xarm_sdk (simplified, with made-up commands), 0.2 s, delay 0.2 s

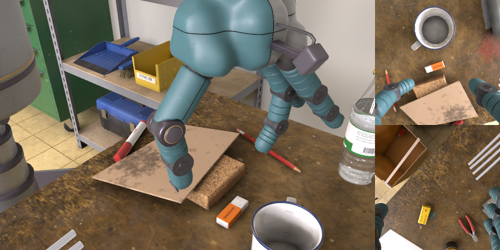R 752 30 252, 0 0 -100, 0 100 0, 202, tips 0 -119 232, 37 116 235, 0 116 235, -37 116 235. L 476 583 131, 0 0 -100, 44 -90 0, 112, tips 0 80 232, 37 -162 209, 0 -61 234, -37 -162 209. Camera 872 496 436, -84 6 -54, 9 100 -3
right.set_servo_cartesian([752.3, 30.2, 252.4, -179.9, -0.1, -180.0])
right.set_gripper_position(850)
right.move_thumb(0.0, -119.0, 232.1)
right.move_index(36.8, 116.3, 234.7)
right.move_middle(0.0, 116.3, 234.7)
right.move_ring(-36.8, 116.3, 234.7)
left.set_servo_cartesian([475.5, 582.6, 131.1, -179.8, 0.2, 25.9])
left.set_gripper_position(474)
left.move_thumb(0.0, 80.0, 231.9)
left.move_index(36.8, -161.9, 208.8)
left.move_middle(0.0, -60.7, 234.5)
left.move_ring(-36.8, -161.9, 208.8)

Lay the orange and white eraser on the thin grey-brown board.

right.set_servo_cartesian([752.3, 30.1, 252.3, -179.9, 0.0, -180.0])
left.set_servo_cartesian([474.2, 586.1, 110.7, -180.1, -0.2, 33.9])
left.set_gripper_position(370)
left.move_thumb(0.0, 63.6, 231.9)
left.move_index(36.9, -164.1, 206.9)
left.move_middle(0.0, -50.2, 234.5)
left.move_ring(-36.9, -164.1, 206.9)
